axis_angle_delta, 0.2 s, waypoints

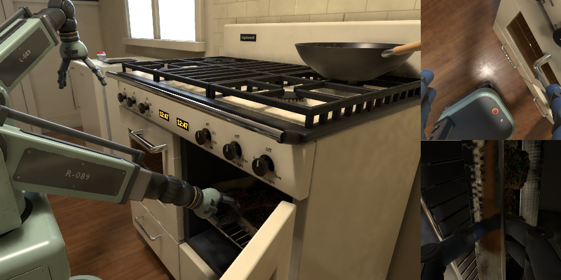R 621 -132 545, 82 -17 -55, 55 -7 83, 3, tips 0 -15 144, 12 4 146, -12 4 146. L 368 428 891, 14 11 -98, 81 -58 5, 126, tips 0 75 145, 12 -74 147, -12 -74 147. Camera 121 -689 1071, 55 75 -36, 81 -59 0

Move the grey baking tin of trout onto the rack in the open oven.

right position: 3.0 -1.0 -2.5; rotation: -0.13 -0.39 0.91 3.8; gripper: 0.0; thumb: 0.0 1.7 -0.5; index: 0.0 -2.2 -1.5; middle: 0.0 -2.2 -1.5
left position: 0.0 0.0 0.0; rotation: -0.73 0.68 0.08 0.8
